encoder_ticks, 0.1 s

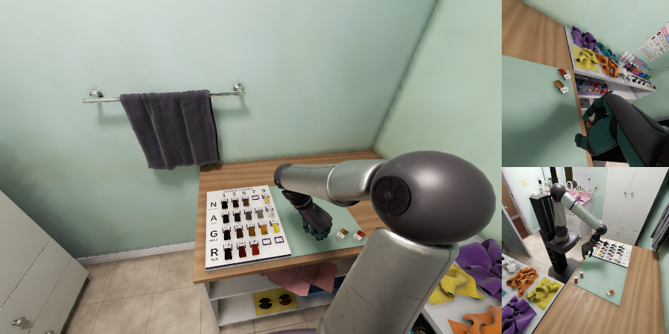R joints 27 19 34 110 -38 84 145, 394 -91 75, 0 0 -100, -53 -85 0, 16, tips 15 25 124, 15 69 125, 6 43 74, -10 40 65, -22 39 59. Torso joints 519. Base. Camera 28 147 639, 79 -6 -61, -7 -100 0
2360,2268,2438,3299,1613,2998,3693,16,15,25,124,15,69,125,6,43,74,-10,40,65,-22,39,59,519,0,0,2048

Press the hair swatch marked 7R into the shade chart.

2450,2312,2363,3230,1608,3005,3669,15,15,26,124,15,68,125,6,43,74,-10,40,65,-21,40,59,519,0,0,2048
